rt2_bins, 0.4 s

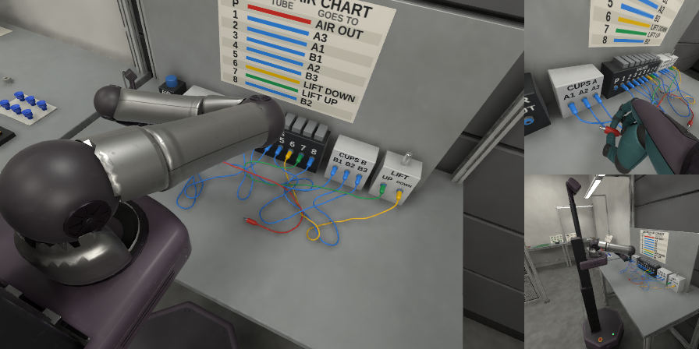R 484 206 964, 32 22 -92, 57 -82 0, 0, tips 18 35 106, 19 57 107, 7 45 62, -10 43 55, -22 42 51. Base. Camera -39 -272 1584, 61 23 -76, 42 -90 7

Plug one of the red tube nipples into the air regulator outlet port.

0 145 170 126 128 129 73 254 128 122 132 127 133 132 128 128 128 128 128 128 128 128 128 128 128 128
